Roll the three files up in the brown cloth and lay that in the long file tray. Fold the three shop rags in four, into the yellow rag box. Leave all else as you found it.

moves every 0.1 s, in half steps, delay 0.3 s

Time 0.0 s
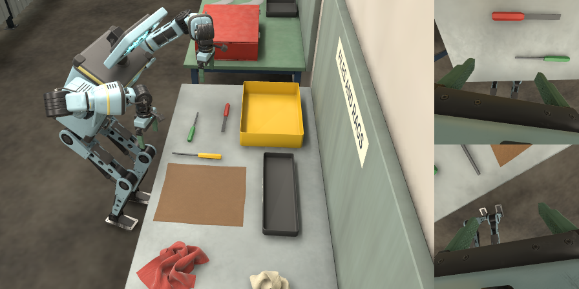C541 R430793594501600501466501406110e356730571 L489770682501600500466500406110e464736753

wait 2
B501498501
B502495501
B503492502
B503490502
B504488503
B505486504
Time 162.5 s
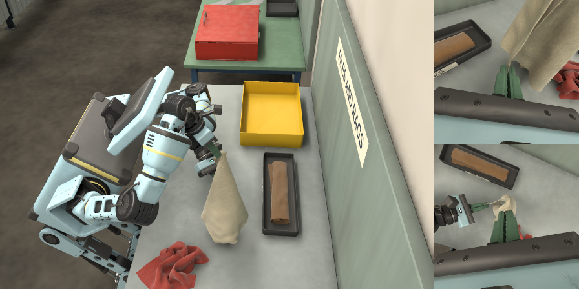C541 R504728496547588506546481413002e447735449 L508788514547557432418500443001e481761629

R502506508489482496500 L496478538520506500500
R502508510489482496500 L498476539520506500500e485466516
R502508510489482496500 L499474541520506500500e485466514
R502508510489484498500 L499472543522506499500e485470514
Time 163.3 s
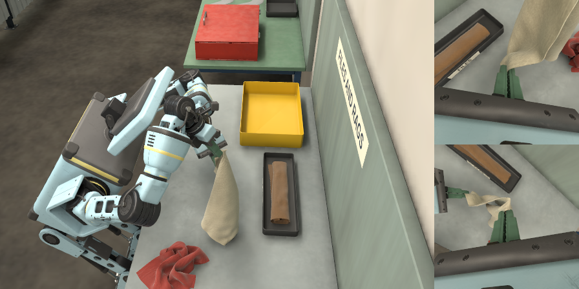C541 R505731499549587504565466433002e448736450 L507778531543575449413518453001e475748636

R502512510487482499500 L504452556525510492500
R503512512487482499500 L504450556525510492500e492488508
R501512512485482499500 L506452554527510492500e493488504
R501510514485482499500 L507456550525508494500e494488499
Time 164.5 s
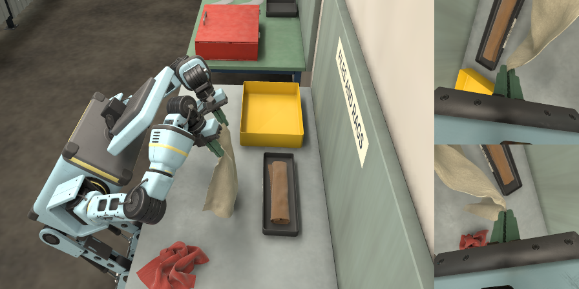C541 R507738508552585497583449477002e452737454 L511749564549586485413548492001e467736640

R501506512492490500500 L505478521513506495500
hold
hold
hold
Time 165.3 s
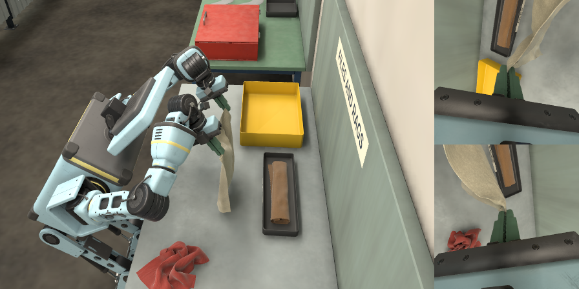C541 R507741512553585496585447492002e453737456 L512741572553585496415553507001e465732640

hold
hold
hold
hold
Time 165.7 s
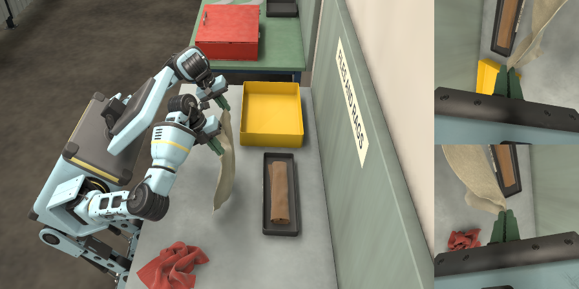C541 R507741512553585496585447492002e453737456 L512741572553585495415553507001e465732640

hold
hold
hold
hold
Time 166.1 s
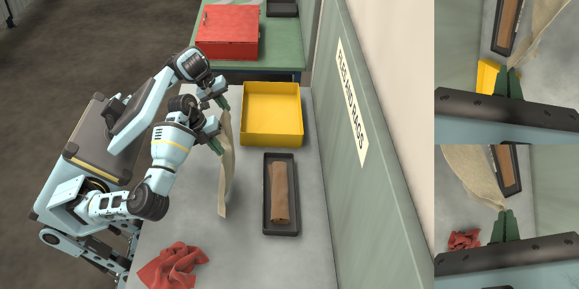C541 R507741512553585496585447492002e453737456 L512741572553585495415553507001e465732640

hold
hold
hold
hold
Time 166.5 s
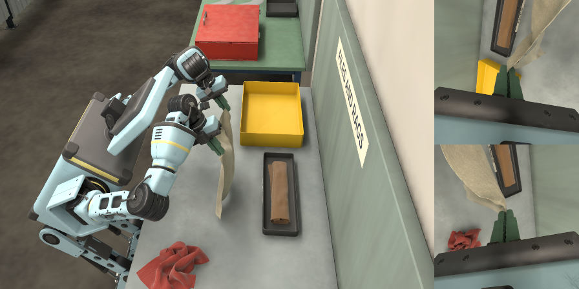C541 R507741512553585496585447492002e453737456 L512741572553585495415553507001e465732640

hold
hold
hold
hold
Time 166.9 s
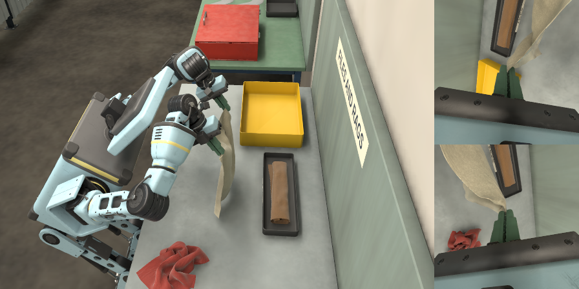C541 R507741512553585496585447492002e453737456 L512741572553585495415553507001e465732640

hold
hold
hold
hold
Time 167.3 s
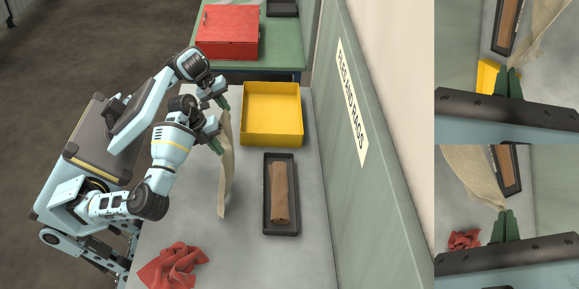C541 R507741512553585496585447492002e453737456 L512741572553585495415553507001e465732640

hold
hold
hold
hold
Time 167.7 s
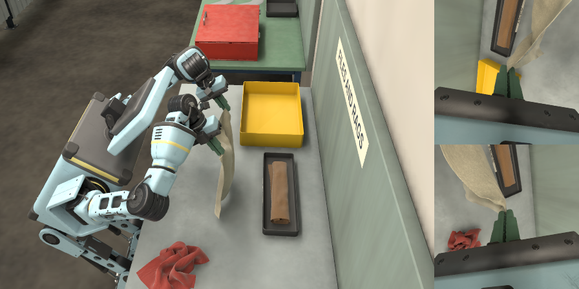C541 R507741512553585496585447492002e453737456 L512741572553585495415553507001e465732640

hold
hold
hold
hold
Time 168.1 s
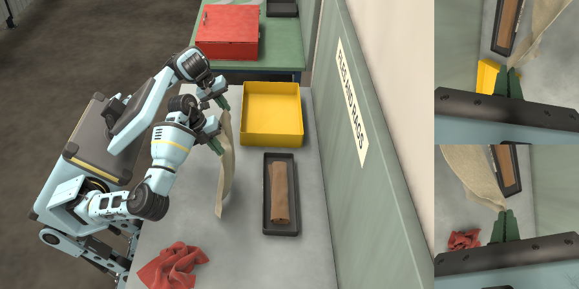C541 R507741512553585496585447492002e453737456 L512741572553585495415553507001e465732640

hold
hold
hold
hold
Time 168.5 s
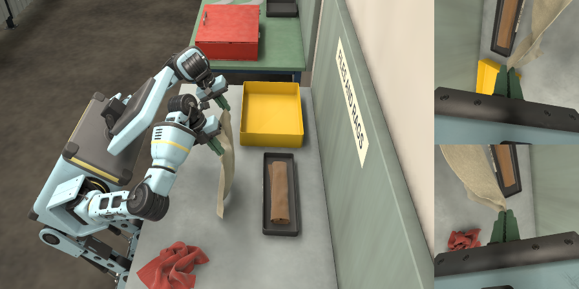C541 R507741512553585496585447492002e453737456 L512741572553585495415553507001e465732640

hold
hold
hold
hold
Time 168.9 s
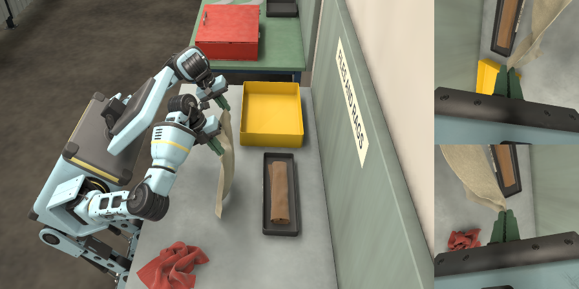C541 R507741512553585496585447492002e453737456 L512741572553585495415553507001e465732640

R499500496 L501500504
R500500492 L500500508
R500500490 L500500510
R500500490 L500500510
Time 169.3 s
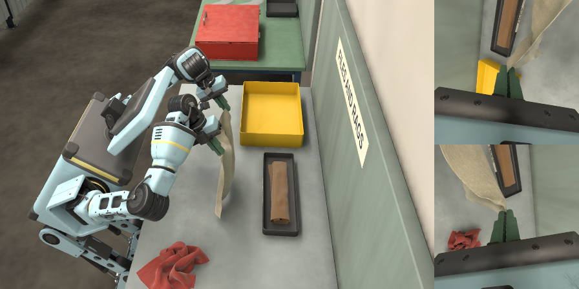C541 R507741512553585495585447492002e453737456 L512741572553585495415553507001e465732640

R498500490 L500500510
R498500492e492496493 L502500510
L501500506e495498505
R500498498
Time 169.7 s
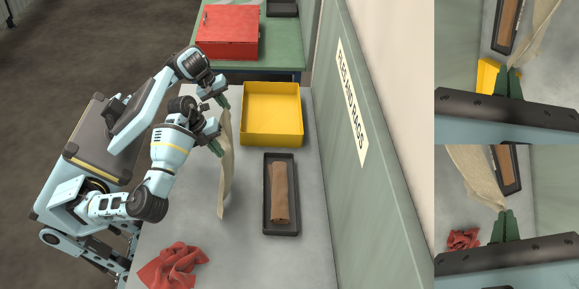C541 R507741510553585496585447492002e452738454 L512741575553585495415553507001e465733642

hold
hold
hold
hold
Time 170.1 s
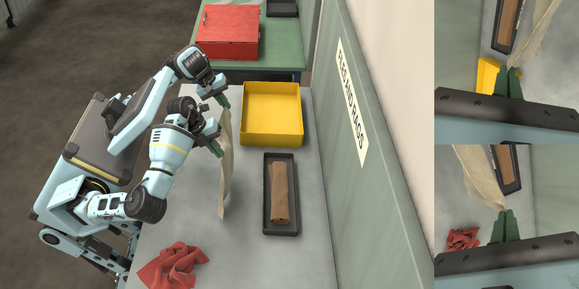C541 R506741509553585495585447492002e451737454 L512741575553585495415553507001e464732642

hold
hold
hold
hold
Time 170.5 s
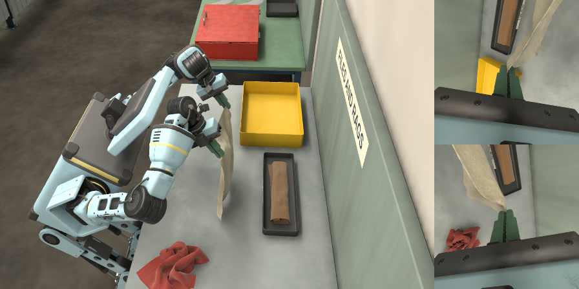C541 R506741509553585496585447492002e451737454 L513741575553585495415553507001e464733642

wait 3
R473502500508498507500 L472500504492502508500
R447502501517496511500 L446502508485504514500
R439502501521496514500 L438502507481506516500
R445502500521496514500 L444502506482506518500
